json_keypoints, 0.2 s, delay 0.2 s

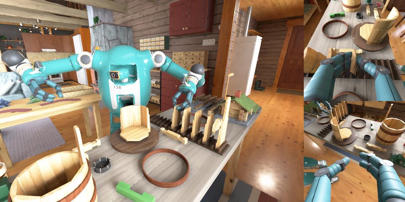R 427 -277 207, 31 70 -64, 91 -41 0, 23, tips 0 -20 146, 12 19 147, -12 20 147. L 437 259 122, 42 -58 -70, -81 -58 -1, 5, tips 0 11 144, 12 -11 146, -12 -11 146. Base. Camera 1045 46 364, -94 14 -31, 15 99 -1
{"right": {"points": [388.9, -360.6, 283.8, 407.0, -268.1, 206.6, 446.1, -285.5, 206.8], "thumb": [0.0, -20.4, 145.6], "index": [11.5, 19.4, 146.7], "middle": [-11.5, 19.5, 146.8]}, "left": {"points": [386.4, 328.3, 205.4, 427.2, 251.5, 121.9, 447.2, 265.8, 122.1], "thumb": [0.0, 10.8, 144.4], "index": [11.5, -10.6, 146.2], "middle": [-11.5, -11.0, 146.4]}, "base": [0.0, 0.0, 0.000]}

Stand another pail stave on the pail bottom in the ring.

{"right": {"points": [388.8, -360.6, 283.9, 406.9, -268.0, 206.8, 446.1, -285.5, 206.9], "thumb": [0.0, -20.3, 145.7], "index": [11.5, 20.1, 146.4], "middle": [-11.5, 19.6, 146.9]}, "left": {"points": [387.0, 326.3, 220.5, 429.9, 250.6, 137.2, 446.0, 262.4, 137.2], "thumb": [0.0, -17.3, 126.8], "index": [11.5, 12.4, 134.0], "middle": [-11.5, 12.4, 134.1]}, "base": [-0.1, 0.1, 0.000]}
